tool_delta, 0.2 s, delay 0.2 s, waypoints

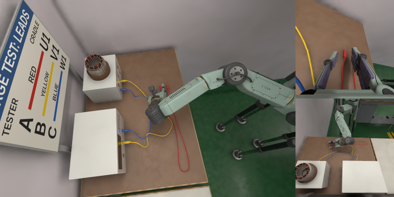R 28 766 410, 11 59 80, 91 -38 15, 39. Base. Camera 1660, -5 91 42, 100 5 0

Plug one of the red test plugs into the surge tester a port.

R491500520499500501479 B501500500
